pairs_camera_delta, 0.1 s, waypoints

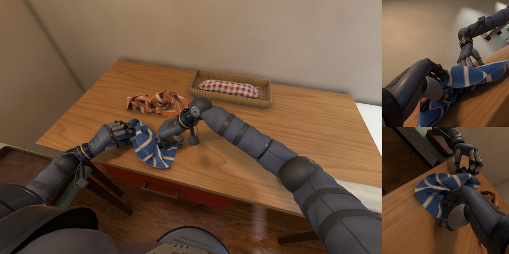R -77 71 643, -1 61 79, -100 -3 1, 40, tips 15 20 124, 21 74 125, 4 75 125, -12 75 122, -27 77 110. L -224 36 619, 70 -9 71, -41 76 50, 28, tips 15 -25 125, 21 -68 125, 4 -68 125, -12 -69 122, -28 -71 109. Base. Head 15 52. Camera 1408, 0 -62 -79

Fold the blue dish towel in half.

R: position x=+0 y=+0 z=+0 rotation rx=-0.6 ry=+0.1 rz=-0.7 grip=-1 thumb thumb_x=+0 thumb_y=+0 thumb_z=+0 index index_x=+0 index_y=-1 index_z=+0 middle middle_x=+0 middle_y=+0 middle_z=+0 ring ring_x=+0 ring_y=+1 ring_z=+0 little little_x=+0 little_y=+0 little_z=+0 | L: position x=+0 y=+0 z=+0 grip=-1 thumb thumb_x=+0 thumb_y=-3 thumb_z=+0 index index_x=+0 index_y=+1 index_z=+0 middle middle_x=+0 middle_y=+1 middle_z=+0 ring ring_x=+0 ring_y=+3 ring_z=+0 little little_x=+0 little_y=+3 little_z=+0 | base forward=+0 left=+0 turn_left=+0.0 | head pan=-0.6 tilt=+0.8
